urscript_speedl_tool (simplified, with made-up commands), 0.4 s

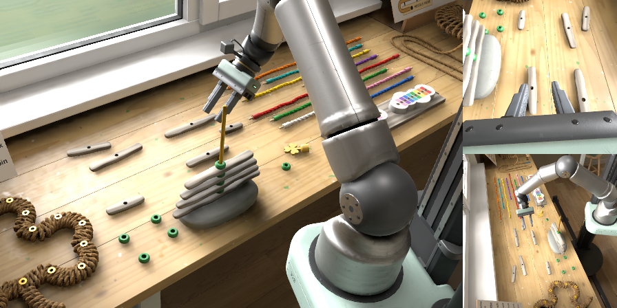R 8 748 1026, -52 73 -44, -64 1 77, 37. Base. Camera 1617, 4 65 76, 100 -7 0

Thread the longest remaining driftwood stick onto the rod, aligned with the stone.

speedl(in_tool([-0.101, 0.182, 0.023, -0.02, -0.01, 0.02]), a=5)
rq_move(170)
set_base([0.000, 0.000, 0.000])
